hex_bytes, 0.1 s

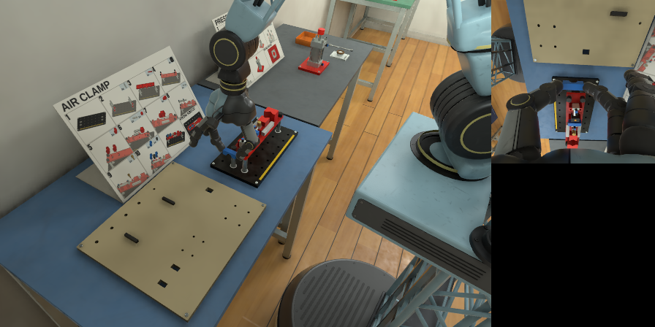R -12 546 639, -1 100 -1, -87 0 49, 36, tips 0 -31 176, 30 99 175, 0 28 178, -30 98 175. Camera 1547, 3 68 73, 100 -5 0

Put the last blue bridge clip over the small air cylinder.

6BC8257C57FC80C7FDDD4800800800800800800800800800800800800
